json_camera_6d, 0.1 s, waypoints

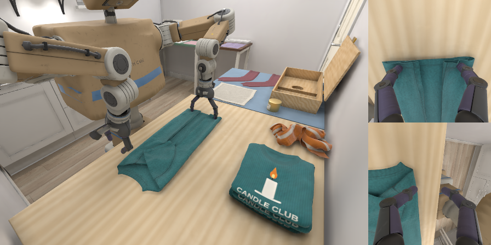R -233 74 585, -32 62 71, -76 -62 20, 50, tips 0 -34 146, 0 33 147. L 98 -48 857, 1 82 57, 82 31 -47, 117, tips 0 67 146, 0 -67 146. Base. Camera 468, -1 -82 -57
{"right": {"position": [-0.233, 0.074, 0.585], "rotation": [-0.569, 0.475, -0.671, -0.756, -0.622, 0.201], "gripper": 0.050, "thumb": [0.000, -0.034, 0.146], "index": [0.000, 0.033, 0.147]}, "left": {"position": [0.098, -0.048, 0.857], "rotation": [0.567, -0.475, 0.673, 0.823, 0.314, -0.473], "gripper": 0.117, "thumb": [0.000, 0.067, 0.146], "index": [0.000, -0.067, 0.146]}, "base": [0.000, 0.000, 0.000]}

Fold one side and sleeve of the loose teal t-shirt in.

{"right": {"position": [-0.233, 0.074, 0.584], "rotation": [-0.569, 0.476, -0.670, -0.756, -0.622, 0.201], "gripper": 0.051, "thumb": [0.000, -0.035, 0.146], "index": [0.000, 0.033, 0.147]}, "left": {"position": [0.098, -0.047, 0.857], "rotation": [0.566, -0.475, 0.674, 0.824, 0.318, -0.469], "gripper": 0.085, "thumb": [0.000, 0.051, 0.148], "index": [0.000, -0.046, 0.149]}, "base": [0.001, 0.000, 0.000]}
